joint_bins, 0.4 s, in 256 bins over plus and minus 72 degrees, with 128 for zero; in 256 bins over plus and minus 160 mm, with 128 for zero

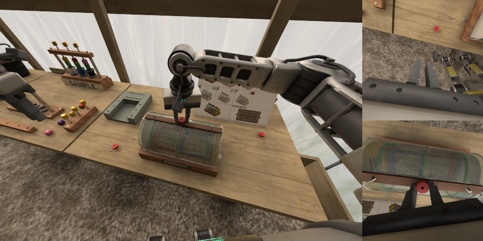R joints 85 22 -83 98 -94 95 -104, 424 -42 208, 0 0 -100, 0 100 0, 27. L joints 84 72 -66 104 -87 108 12, 401 371 293, -1 -1 -100, -34 -94 1, 14. Torso joints 473. Base. Head -6 47. Camera 119 -8 532, 68 -7 -73, -10 -99 0

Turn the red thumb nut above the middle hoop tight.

126 128 130 127 127 130 214 49 128 128 128 128 128 128 128 32 128 128 128 128 128 128
